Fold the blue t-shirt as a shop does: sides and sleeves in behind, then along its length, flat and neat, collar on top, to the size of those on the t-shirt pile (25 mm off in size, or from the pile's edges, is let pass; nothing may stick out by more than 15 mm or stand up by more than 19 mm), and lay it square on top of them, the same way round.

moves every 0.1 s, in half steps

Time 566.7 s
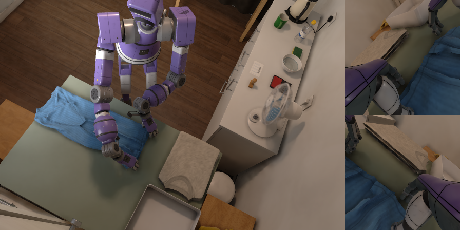C565 R508899348496600501595504470055t515512624i521582625m504582625r488582621e467832420 L533899397498600503435497576055t515488624i521418626m504417625r488417622e570858469

R502520501 L501520498
R500516500 L500516500
R500510500 L500510500
hold
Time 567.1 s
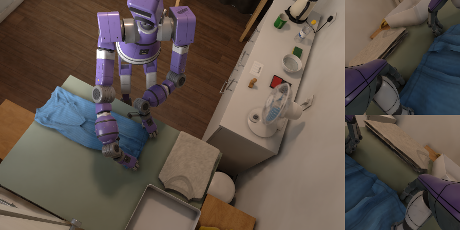C565 R508901348497600501595503470054t515512624i521581625m504582625r488582621e469831419 L533901397498600502435497576055t515488624i521419625m504418625r488417622e570858470

R498508499
Li501499500
Rt499500500m499500501 Lm500501500
Ri499502501
hold
Rt500502500i500499500m500498500r500497500 Lt500498500i501502500m500503500r500503500
Rt500506500i500497500r500493500 Lt500496500i500502500m500501500r500506500
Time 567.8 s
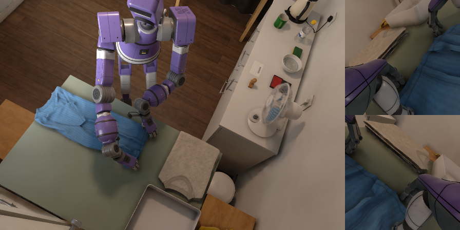C565 R508901348497600501595503470054t515512624i521580626m504581625r488582621e469831419 L533901397498600502435497576055t515488624i521418625m504418625r488418622e570858470

Rt501514499i500493499m500496499 L500506500t501487499i500507500m500504500
R494506500t502524496i500486498m500493499r500495500 L497506503t501476496i500513499m500507499r500504500
R491506502t502526494i499483497m500491498r500496500 L497506505500500500500t502472495i500516498m500508499r500502500
R491506502t502527491i499480496m500489498r500494500 L497504505t503469491i500520496m500511498r500505500
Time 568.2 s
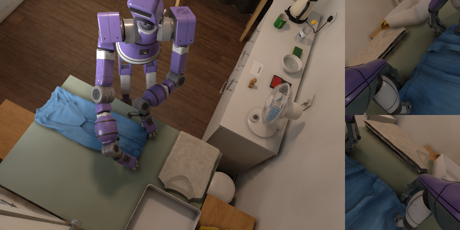C565 R508901348497600501595503470031t516528623i521573625m504576624r488575621e469831420 L532901397498600502435497576037t515475623i521425625m504423625r488423622e570859470

R491504502500500500500t501516495m500490499r500492500 L497504505t502475491i499519495m500512498r500508500
R491500502t500503500i500494500r500492500 L497502505499502498500t501487496i500511498r500509500
R493500502t499495503i500499501m500496501r500493500 L495500505t500499501i500505500m500505500r500508500
R495500503t499492504i500500501r500494500 L495500505t499503502i500504500m500502501r500507500
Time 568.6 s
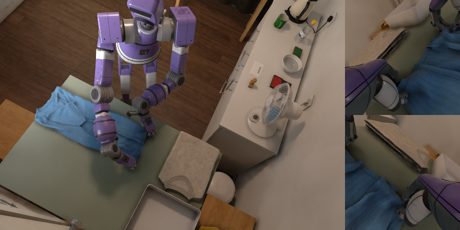C565 R506902348497600501595503470004t517544619i520560623m504565623r488566622e467832420 L531901398499600501436498576004t517455619i521438624m504435623r488433622e569859471

R495500503499500498500t499493503m500499501 L497500505t499505502i500503500r500505500
R493500502t499493503i500502501m500500501r500499500 L497500505t499507503i500501500m500500501r500502500
R493500502t499490503i501504502m500500501r500502500 L497500505498500499500t498513505i500497502m500500502r500499500
R493502502t499496502m500501501r500499500 L495500505t499507503i500497501m500498501r500502500
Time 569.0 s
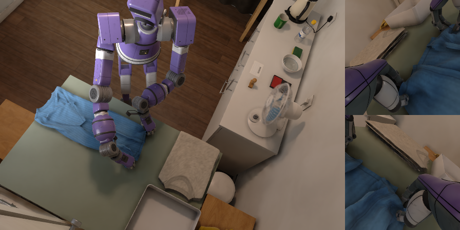C565 R505901349498600500595502470012t516536623i520562624m504564625r488563622e465833421 L531901399499600501436499576010t516462622i521438624m504435625r488437622e569859471

R493502502t500505499i500498499m500498499r500497500 L495502505t500497500i500502500m500501500r500503500
R493504502501500498500t501516495i500491497m500495498 L495504505t501485495i500511497m500505498r500504500
R493502502t503525490i499485495m500492497 L495502505501500498500t503477490i499516494m500509497
R495502503t503524488i499486495m500492497 L497502505499498498500t503476488i499516494m500509497r500502500
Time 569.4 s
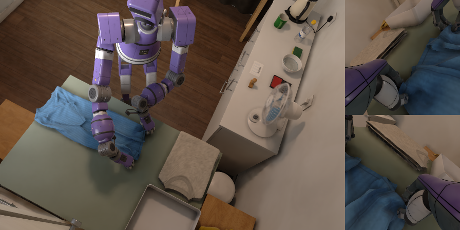C565 R504902349499600500595501470000t516544620i521558623m504561623r488560622e464834422 L530901400500600501436499577003t516458621i521440624m504439624r488440622e568859472

R495500503t503520490i499486495m500493498r500498500 L497502505t503477488i499516493m500507497
R493500502t503520489 L496502507r500502500
R491500502i500484494m501493498r500498500 L494500507t503477488m500507497
R494502500t503521489i500483493m501493497r500498500 Li500517493
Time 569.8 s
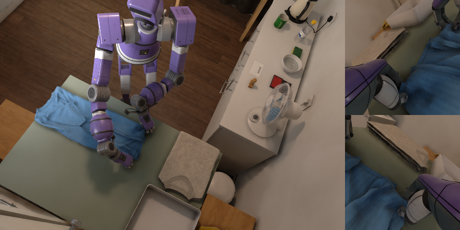C565 R503901350499600500595501470000t516547620i521559624m504559624r488558622e462835422 L529901401500600500435500576002t516457621i520440624m504440624r488441622e568860472

Rm501493497r500498500 Lt503476488m501508497r500502499
Li499518493
Ri498482493m500492497r500499500 Lt503476488
hold
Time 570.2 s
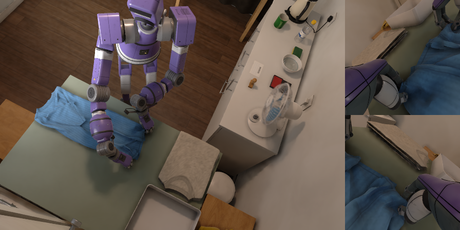C565 R502901350499600500595501470000t517548620i522559624m504558624r488556622e462835422 L529901402500600500435500576002t516456621i520440625m505440624r488443621e568860472

Rr500499500 Li500519493m500509497
Rt502520489 Lr500501500
Rr500499500 Lt504475487
Li500519492r500502500
Rt502521489i497481492m501493497
Li500520492m500509497
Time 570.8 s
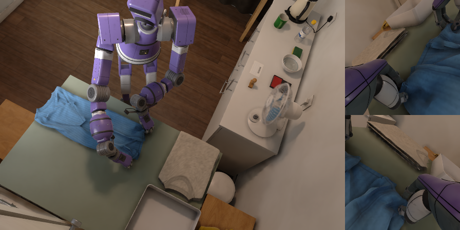C565 R503901350499600500595501470000t516548620i520560625m504557624r488555622e462835422 L529901402500600500435500576002t516457622i521440625m504440624r487444622e568860472

Rr500499500
R498502499 Lm500510496
Lt502473486r500502500
R498496501499500498500 L498496499498502499500t502473486
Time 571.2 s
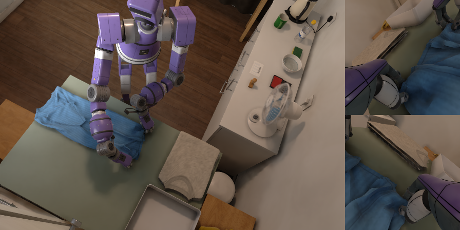C565 R502901350499600500595501470000t515548620i519560625m504557624r488554622e462835422 L529901402500600500435500576001t517457622i524441625m503440625r487444622e568860472

R498488501499500496500 L498490501497502497500
R498484501499500496500 L498486501497500497500
R498482499497500495500 L498482501497500497500r500502499
R496480501498500491500 L495478503493500494500e500496492
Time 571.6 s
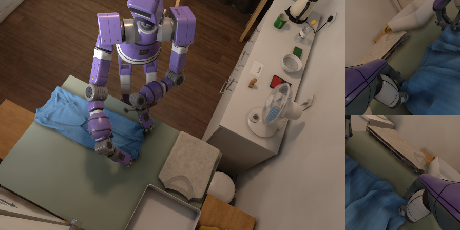C565 R502898350503600498595497470000t515548620i518560625m504557624r488554622e459836424 L528898402502600497436504576001t517457622i524441625m503440625r487444622e568860472

R495474503497500489500 L493474504492500492500
R493472502497500489500 L493474504492500492500
R491472504497500489500 L493472504489500493500
R493474502497500487500 L495474505489500493500
